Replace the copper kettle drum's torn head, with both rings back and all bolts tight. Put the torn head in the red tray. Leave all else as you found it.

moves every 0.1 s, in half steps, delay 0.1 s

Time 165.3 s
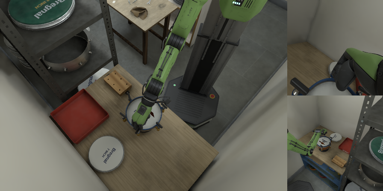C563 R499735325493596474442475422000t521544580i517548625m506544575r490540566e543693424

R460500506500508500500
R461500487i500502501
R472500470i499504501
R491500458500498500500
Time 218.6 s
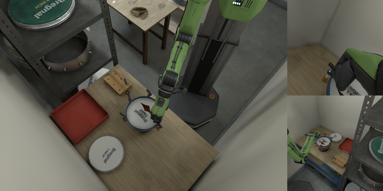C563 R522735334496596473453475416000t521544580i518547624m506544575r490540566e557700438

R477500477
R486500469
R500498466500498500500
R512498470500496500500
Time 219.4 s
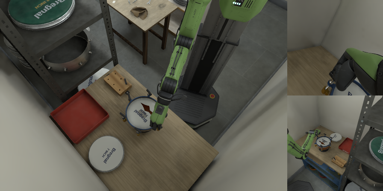C563 R522735325497596473455475414000t521544580i518547624m506544575r490540566e556698429

hold
hold
R500472500
R500446500503500501500
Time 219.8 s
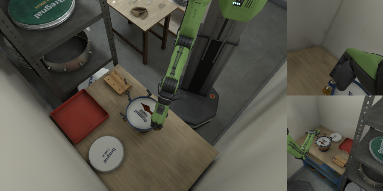C563 R522735325497596474455475414000t521544580i518547624m506544575r490540566e557698429

R499446503515498499500
R496464508529496498500
R496472512535494498500
R498476513535494496500
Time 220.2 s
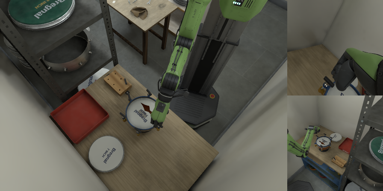C563 R522725327498599487457487411000t521544580i518547624m506544575r490540566e555696424

R500484511522496496500
hold
R501500502502500499500
hold
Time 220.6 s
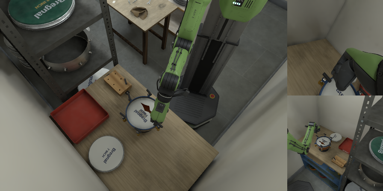C563 R522722329500600500458500409000t521544580i518547624m506544575r490540566e553693419

Ri499501500
Rt500500508i499509503m500500504
Rt498493528i498528505m499503520
Rt495469542i501545503m499523541
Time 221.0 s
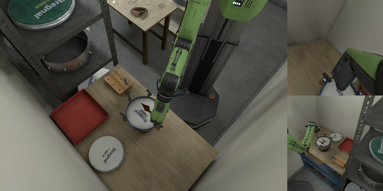C563 R522722329500600500458500409000t521544585i517551626m506543578r490540566e552693419

Rt495447532i504546498m500555543
Rt496453514i504529496m501551527
Rt499476501i503511498m501533508
Rt500492499i504507498m501516500
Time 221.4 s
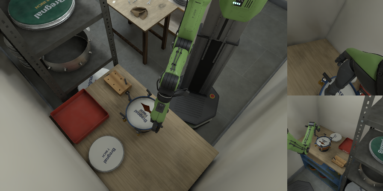C563 R522722329500600500458500409082t516497625i520599626m505590625r490540566e552693419

Rt500497499
hold
Rt500505501i501495501m500496500
Rt500514501i500488501m500488500
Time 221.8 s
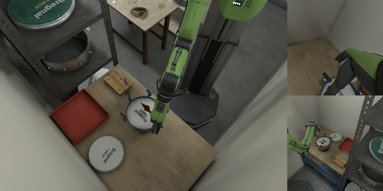C563 R522722329500600500458500409096t515489623i524605625m506606625r490540566e552693419

Rt500515501i500487500m500488500
Rt500511500i500490500m500488500
Rt500511500i500489500m500488500
Rt500512500i500488500m500488500
